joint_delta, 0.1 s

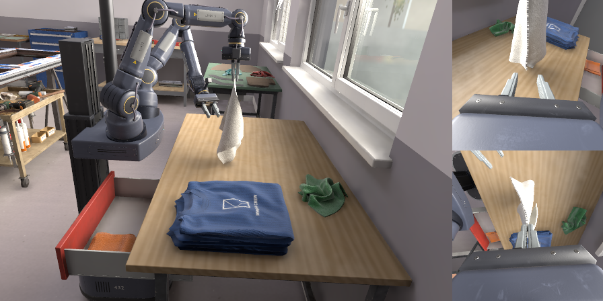R joints -56 40 -47 67 -1 90 -74, 493 -78 1170, 3 -18 -98, 100 -2 3, 3. L joints 27 32 21 133 98 29 -170, 411 63 967, 41 -78 -47, -88 -47 2, 41. Torso joints 541. Base. Camera 425 -1348 1421, 4 91 -41, 100 -1 7

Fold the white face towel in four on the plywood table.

R500500500501500500500498 L300489282505560604495500 B500500500
